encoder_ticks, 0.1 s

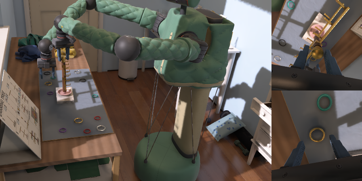R joints 105 27 -123 84 106 -66 -40, 892 -134 64, 0 -1 -100, -100 0 0, 62. L joints 105 30 -99 96 103 -87 -4, 801 40 261, 0 0 -100, 93 36 0, 38. Torso joints 617. Base. Camera 933 1677 973, -30 -82 -49, -95 30 8
3241,2356,647,3007,3258,1299,1595,62,3248,2384,922,3139,3215,1056,2007,38,617,0,0,2048

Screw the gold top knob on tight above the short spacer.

3241,2356,647,3007,3258,1299,1595,62,3263,2381,902,3138,3228,1069,2305,38,618,0,0,2048
